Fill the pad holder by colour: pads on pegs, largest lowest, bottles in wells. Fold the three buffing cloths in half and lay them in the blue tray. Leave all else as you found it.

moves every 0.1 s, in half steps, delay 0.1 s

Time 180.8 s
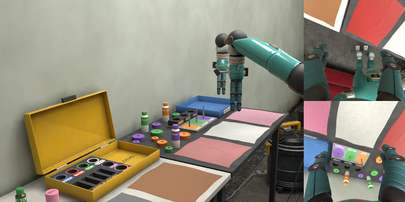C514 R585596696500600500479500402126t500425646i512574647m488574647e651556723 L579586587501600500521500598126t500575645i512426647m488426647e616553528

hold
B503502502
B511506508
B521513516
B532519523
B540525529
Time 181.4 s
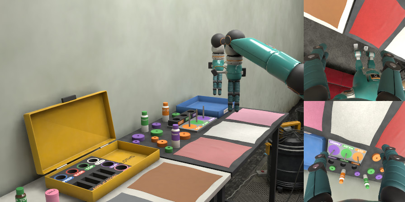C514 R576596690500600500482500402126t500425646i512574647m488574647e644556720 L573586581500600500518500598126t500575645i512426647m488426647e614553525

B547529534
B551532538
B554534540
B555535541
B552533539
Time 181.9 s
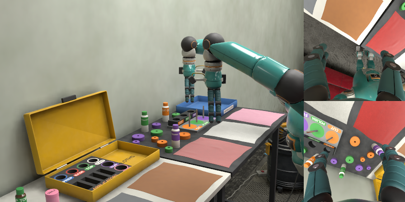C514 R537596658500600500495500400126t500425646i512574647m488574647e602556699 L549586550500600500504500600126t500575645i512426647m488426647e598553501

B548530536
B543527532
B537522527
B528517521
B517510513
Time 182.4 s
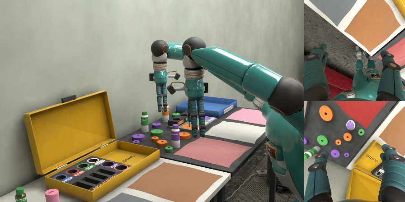C514 R506596626501600500508500400126t500425646i512574647m488574647e564556673 L531587520501600500492500600126t500575645i512426647m488426647e586553476

B507504505
hold
hold
hold
hold
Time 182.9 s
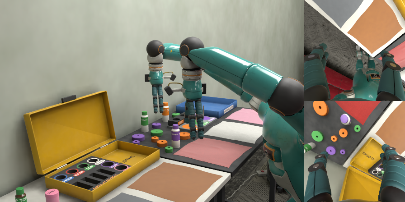C514 R504596622500600500509500400126t500425646i512574647m488574647e558556668 L530586517500600500491500600126t500575645i512426647m488426647e584553472

hold
hold
hold
R508502511t500508500i500492500m500492500
R520506523t500512500i500488500m500488500
R529508537t500511500i500489500m500489500
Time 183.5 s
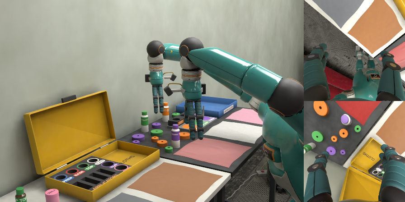C514 R504596623500600500509500400122t500430646i512569647m488569647e559557669 L530586517501600500490500600126t500575645i512426647m488426647e584553472

R536510545t500508499i500490499m500490499
R543514553t500507500i500489500m500489500
R548516560t500506500i500496500m500496500
R552516566t500506500i500495500m500495500
R554516567t500501500i500498500m500498500
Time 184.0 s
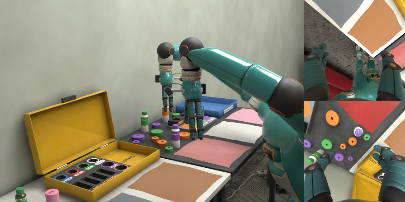C514 R515600637500600500509500400094t500443646i512554647m488554647e567560684 L530586517501600500490500600126t500575645i512426647m488426647e584553472

R554516567t500507501i500490500m500490500
R553518564t500502500i500498500m500498500
R549526563i500498500m500498500
R546538559t500500499i500503500m500503500
R538556546
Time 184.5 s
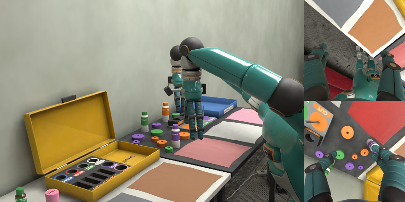C514 R529606655500600500509500400085t500447646i512549647m488549647e582568701 L530586517501600500490500600126t500575645i512426647m488426647e584553472

R527570531
R515572519
R508570511500500500500
R504562504
R504552502
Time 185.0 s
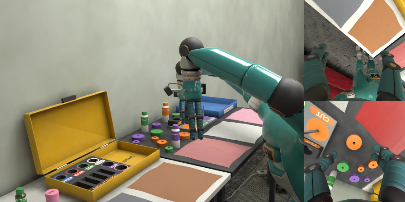C514 R535624661500600500509500400086t500448645i512551647m488551647e591576708 L530586517501600500490500600126t500575645i512426647m488426647e584553472

R504542502
R501532503
R499516502
R500504500
hold
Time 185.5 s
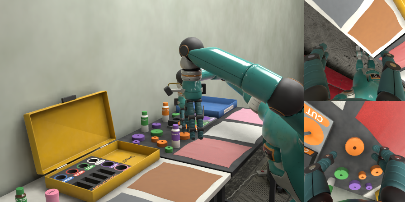C514 R535632662500600500509500400086t500448645i512551647m488551647e592578709 L530586517501600500490500600126t500575645i512426647m488426647e584553472

hold
R500512500t500505500i500497500m500497500
R500524500i500496500m500496500
R500532500i500496500m500496500
R500532500i500499500m500499500
R500528500t500505500i500497500m500497500
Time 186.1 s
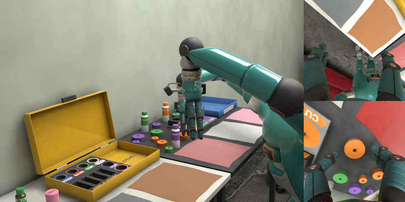C514 R535637662500600500509500400078t500452645i512547647m488547647e592578710 L530586517501600500490500600126t500575645i512426647m488426647e584553472

R500524500t500498500i500499500m500499500
R501520498t500502500i500496500m500496500
R500514500t500498500i500500499m500500499
Ri500500499m500500499
R500502500t500499500i500501500m500501500
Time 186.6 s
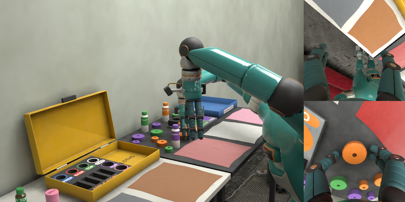C514 R535643662500600500509500400075t500453645i512545646m488545646e592579710 L530586517501600500490500600126t500575645i512426647m488426647e584553472

Rt500503500i500495500m500495500
Rt500505500
Ri500495500m500495500
Rt500505500i500495500m500495500
Rt500505500i500495500m500495500
Rt500505500i500495500m500495500
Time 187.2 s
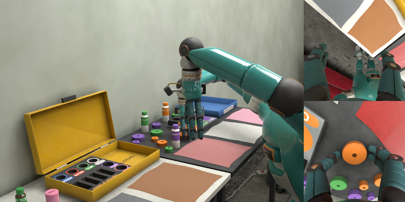C514 R536643662500600500509500400065t500458645i512540646m488540646e592579710 L530586517501600500490500600126t500575645i512426647m488426647e584553472

Rt500505500i500495500m500495500
Rt500505500i500495500m500495500
Rt500505500i500495500m500495500
Rt500501500i500499500m500499500
Rt500505499i500497500m500497500
Rt500510498i500494499m500494499
Rt500512498i500492499m500492499
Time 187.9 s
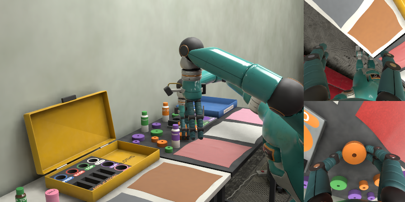C514 R536643662500600500509500400054t500464646i512534647m488535647e592579710 L530586517501600500490500600126t500575645i512426647m488426647e584553472

Rm500491499
Rt500511498i500490498m500490498
Rm500490498
Rt500511498
R500498500
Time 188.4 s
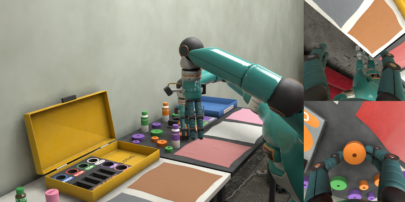C514 R536643662500600500509500400049t500466645i512532646m488532646e592579710 L530586517501600500490500600126t500575645i512426647m488426647e584553472

R500486500t500509498i500494499m500493499
R500472500t500508498m500494499
R500456500t500507499i500495500
R502444501t500506499
R502432505t500505499
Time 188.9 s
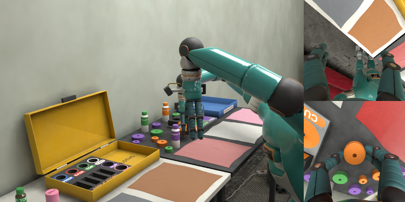C514 R536636662500600500509500400047t500468645i512531646m488532646e593579710 L530586517501600500490500600126t500575645i512426647m488426647e584553472

R504426513i500496499
R511432532m500495500
R516446553t500507499i500495499m500494500
R521468569
R524486577
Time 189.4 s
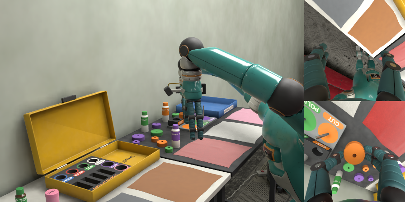C514 R538619670500600500509500400046t500468645i512530646m488531647e597578711 L530586517501600500490500600126t500575645i512426647m488426647e584553472

R525498575t500506499
R522504567
R518504558
R513502549
R512502538
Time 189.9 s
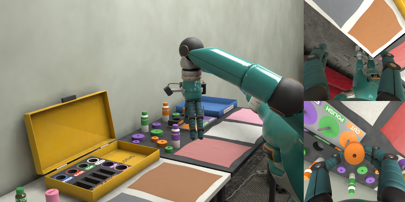C514 R544618689500600499509499400045t500468645i512530646m488531647e609583715 L530586517501600500490500600126t500575645i512426647m488426647e584553472

R510502530502502501500
R505502516
hold
hold
R498502499t500504499i500497499m500496499
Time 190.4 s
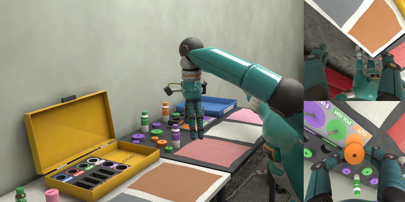C514 R546619694500600500508500400044t500468645i512529646m488530647e613584715 L530586517501600500490500600126t500575645i512426647m488426647e584553472

R498506499t500501500i500499500m500499500
R500506500t500499500i500501500m500501500
R500504500t500498500i500502500m500502500
R500502500i500502500m500502500
hold
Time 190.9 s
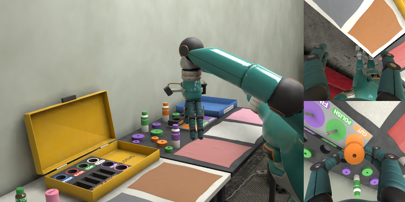C514 R545620694500600500508500400048t500466645i512531646m488532647e613584715 L530586517501600500490500600126t500575645i512426647m488426647e584553472

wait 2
R501504498
R499508497
R498512499
R498514499m500499500
R500516500t500501500
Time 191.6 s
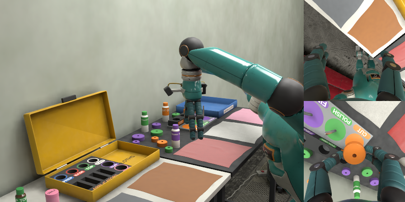C514 R545621693500600500509500400051t500465645i512532646m488534647e613584715 L530586517501600500490500600126t500575645i512426647m488426647e584553472

R502516501
R500520500t500502500m500498500
R500524500
R500532500
R500540500
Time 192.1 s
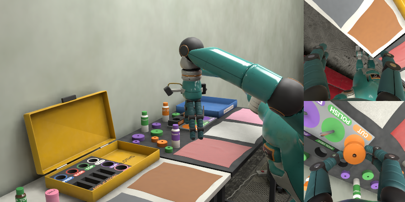C514 R545627693500600500509500400050t500465645i512532646m488534647e615584715 L530586517501600500490500600126t500575645i512426647m488426647e584553472

R500540500m500498499
R500536500t500502499i500499500
R500530500e502508501
R500526500m500498500
R500520500
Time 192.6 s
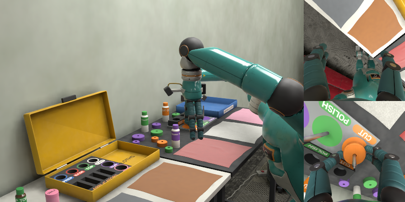C514 R545637693500600500508500400050t500466645i512532646m488533646e616585715 L530586517501600500490500600126t500575645i512426647m488426647e584553472

R500514500t500502500
R500508500m500497500
hold
hold
Rt500498500i500504500m500503500
Rt500491500i500512500m500510500
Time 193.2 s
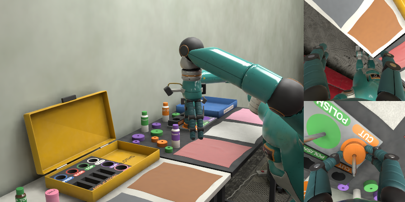C514 R545640693500600500509500400050t500466645i512532646m488533647e617585716 L530586517501600500490500600126t500575645i512426647m488426647e584553472

Rt500489500m500512500
Rt500492500i500507500m500509500
Rt500497500i500503500
Rm500503499
hold
Rm500499500
hold
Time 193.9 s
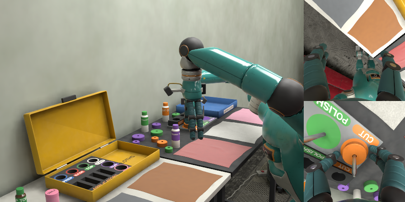C514 R545640693500600500508500400071t500456645i512543646m488545646e617585716 L530586517501600500490500600126t500575645i512426647m488426647e584553472

hold
R500484500
R500466500
R498448499
R496436498t500498500i500502500m500502500
R484428492
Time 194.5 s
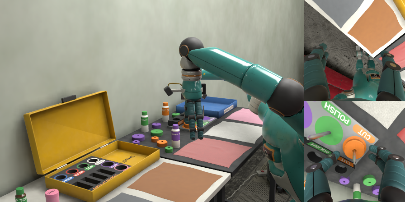C514 R545632693500600500508500400071t500456645i512543646m488543646e616585715 L530586517501600500490500600126t500575645i512426647m488426647e584553472

R465430485i500502500
R441454475
R423482466
R416500462
R413506463500498500500
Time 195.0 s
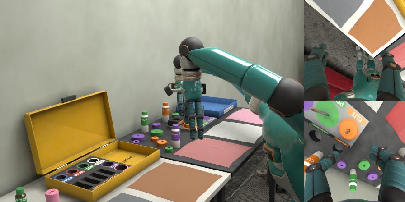C514 R531619687500600500509500400074t500454645i512545646m488545646e601580712 L530586517501600500490500600126t500575645i512426647m488426647e584553472

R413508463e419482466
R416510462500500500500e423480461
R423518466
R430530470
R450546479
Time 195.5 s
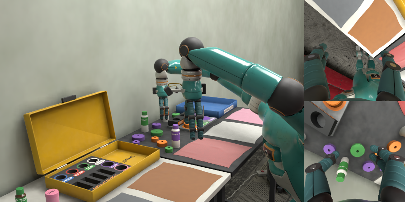C514 R509623677501600500509500400074t500454645i512545646m488545646e580575703 L530586517501600500490500600126t500575645i512426647m488426647e584553472

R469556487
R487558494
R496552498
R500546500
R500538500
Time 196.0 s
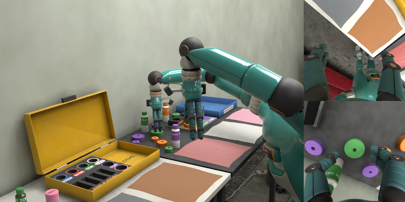C514 R503637675501600500509500400074t500454645i512545646m488545646e573578699 L530586517501600500490500600126t500575645i512426647m488426647e584553472

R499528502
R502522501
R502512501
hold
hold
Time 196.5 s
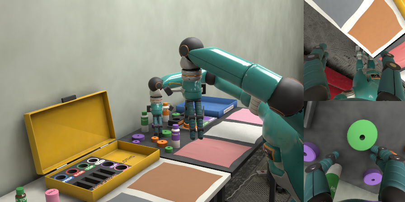C514 R503643675500600500509500400074t500454645i512545646m488545646e573580700 L530586517501600500490500600126t500575645i512426647m488426647e584553472

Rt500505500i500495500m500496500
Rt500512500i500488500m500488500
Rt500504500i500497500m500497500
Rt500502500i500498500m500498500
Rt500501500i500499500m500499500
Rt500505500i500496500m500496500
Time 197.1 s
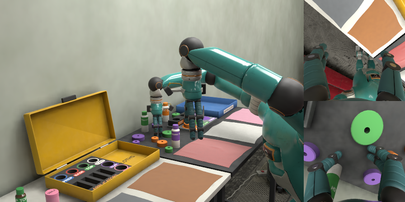C514 R503643675500600500509500400061t500461645i512539646m488539646e573580700 L530586517501600500490500600126t500575645i512426647m488426647e584553472

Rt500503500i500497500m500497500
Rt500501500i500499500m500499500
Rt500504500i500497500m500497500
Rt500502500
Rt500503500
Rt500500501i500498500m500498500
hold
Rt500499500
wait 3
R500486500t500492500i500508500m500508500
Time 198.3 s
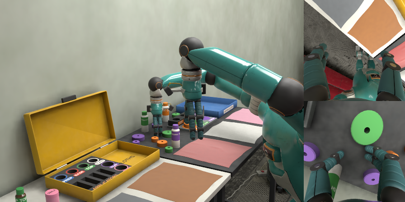C514 R503643675500600500509500400050t500466646i512533647m488533647e573580700 L530586517501600500490500600126t500575645i512426647m488426647e584553472

R501468498t500487500i500513500m500513500
R505454498i500512500m500512500
R513452496
R528468489
R539486484
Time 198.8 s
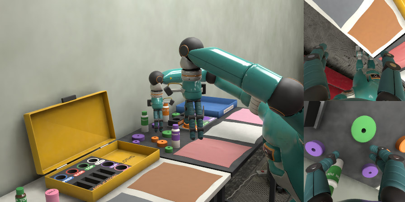C514 R505635674500600500509500400075t500454646i512545647m488545647e574578700 L530586517501600500490500600126t500575645i512426647m488426647e584553472

R543496486
R538500486
R531502487
R525504490
R517508493
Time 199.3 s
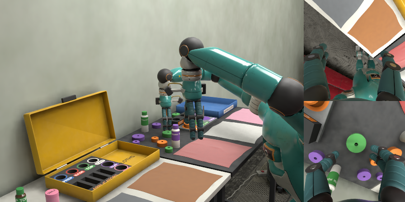C514 R515633671500600500509500400076t500453646i512546647m488546647e581578704 L530586517501600500490500600126t500575645i512426647m488426647e584553472

R508512497
R503508499
hold
hold
hold
R500510500
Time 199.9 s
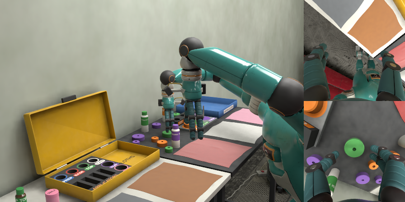C514 R517635670500600500509500400076t500453646i512546647m488546647e582578705 L530586517501600500490500600126t500575645i512426647m488426647e584553472

R500518500
R502524501
R500524500
R500522500
R501520498
